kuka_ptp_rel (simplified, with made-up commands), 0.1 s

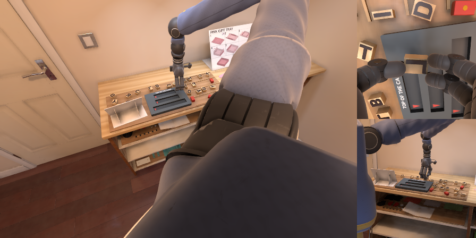R joints -7 107 -19 108 -60 8 -23, 502 -744 85, 1 0 -100, -66 75 -1, 28, tips 0 -27 159, 15 24 160, -15 24 160. Torso joints 738. Base. Head -59 51. Camera 92 -75 708, 33 -53 -78, -86 -52 0

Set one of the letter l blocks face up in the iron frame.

PTP_REL {A1 -2.66, A2 -1.23, A3 4.06, A4 -0.92, A5 -1.76, A6 -0.34, A7 -2.80}
GRIP(13.6)
